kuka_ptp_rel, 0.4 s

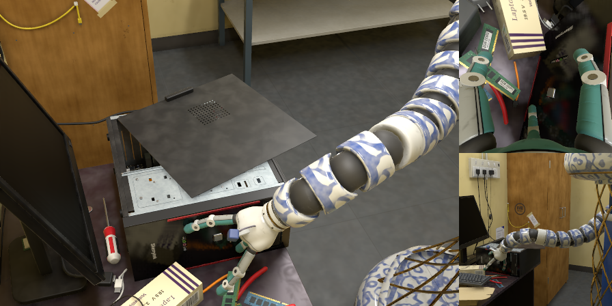R joints -53 17 -17 12 -55 -24 127, 496 597 89, 63 29 -72, 57 -80 18, 142, tips 0 -82 147, 70 33 149, -72 33 148. Torso joints 561. Camera 134 1188 938, 38 -66 -65, -87 -49 0

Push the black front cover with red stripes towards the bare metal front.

PTP_REL {A1 0.27, A2 1.36, A3 -0.88, A4 -2.12, A5 -1.27, A6 0.22, A7 5.82}
SET_index({index_x 2.2, index_y 3.1, index_z -2.4})
SET_middle({middle_x -0.5, middle_y 4.9, middle_z -1.4})
